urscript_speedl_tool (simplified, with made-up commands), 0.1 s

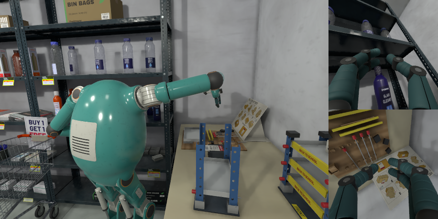R 388 259 1321, 31 85 43, 24 -51 82, 19, tips 0 -18 146, 12 18 147, -12 17 147. L -376 218 1374, 47 -83 32, 82 27 -51, 12, tips 0 15 146, 12 -14 147, -12 -14 147. Base. Camera 539, -1 21 98, 100 3 0

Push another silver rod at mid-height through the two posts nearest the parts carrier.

right: speedl(in_tool([0.010, -0.028, 0.035, 0.00, 0.01, -0.03]), a=5)
right: rq_move(217)
right: set_thumb([0.000, 0.000, 0.000])
right: set_index([0.000, 0.000, 0.000])
right: set_middle([0.000, 0.000, 0.000])
left: speedl(in_tool([0.000, 0.000, 0.000, 0.00, 0.00, 0.00]), a=5)
left: rq_move(230)
left: set_thumb([0.000, 0.000, 0.000])
left: set_index([0.000, 0.000, 0.000])
left: set_middle([0.000, 0.000, 0.000])
set_base([0.000, 0.000, 0.00])
